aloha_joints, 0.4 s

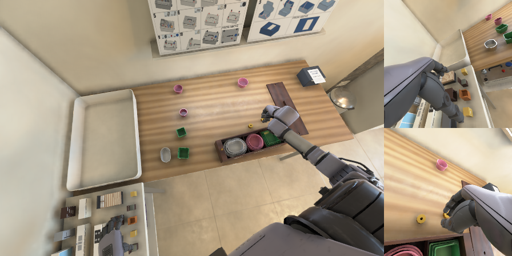R joints -22 44 88 17 -46 58, 332 -594 904, -7 8 -99, 72 -69 -11, 14, tips 15 32 124, 22 62 125, 5 62 125, -11 40 66, -27 38 59. L joints -52 0 139 0 -43 0, 224 271 1000, 12 0 -99, -99 0 -12, 96, tips 15 12 123, 26 -105 124, 5 -106 125, -16 -106 122, -40 -102 103. Torso joints 642. Base. Head -31 68. Camera 209 -30 1731, 33 -20 -92, -52 -85 0
[-0.901, 0.002, 2.418, 0.000, -0.747, 0.000, 1.00, 0.015, 0.012, 0.123, 0.026, -0.105, 0.124, 0.005, -0.106, 0.125, -0.016, -0.106, 0.122, -0.040, -0.102, 0.103, -0.381, 0.773, 1.529, 0.299, -0.795, 1.015, 0.15, 0.015, 0.032, 0.124, 0.022, 0.062, 0.125, 0.005, 0.062, 0.125, -0.011, 0.040, 0.066, -0.027, 0.038, 0.059, 0.642, 0.000, 0.000, 0.000, -0.548, 1.179]

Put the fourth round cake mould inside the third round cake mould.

[-0.902, 0.004, 2.419, 0.000, -0.747, 0.002, 1.00, 0.015, 0.012, 0.123, 0.026, -0.105, 0.124, 0.005, -0.106, 0.125, -0.016, -0.106, 0.122, -0.040, -0.102, 0.103, -0.131, 0.661, 1.257, 0.172, -0.963, 1.255, 0.15, 0.015, 0.033, 0.124, 0.022, 0.063, 0.125, 0.005, 0.062, 0.125, -0.011, 0.040, 0.066, -0.027, 0.038, 0.059, 0.642, 0.000, 0.000, 0.000, -0.545, 1.179]
